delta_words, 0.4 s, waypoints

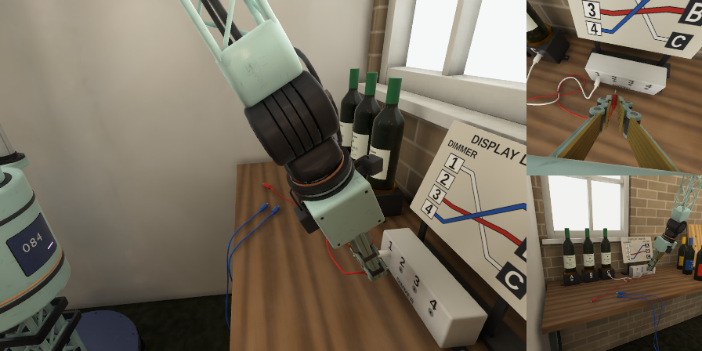R 179 381 377, 45 88 17, 21 9 -97, 13. Camera 466, -3 44 90, 100 6 0

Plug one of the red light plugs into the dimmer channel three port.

R right 22 down 20 near 26 tipnear 1 cw 8 close 13
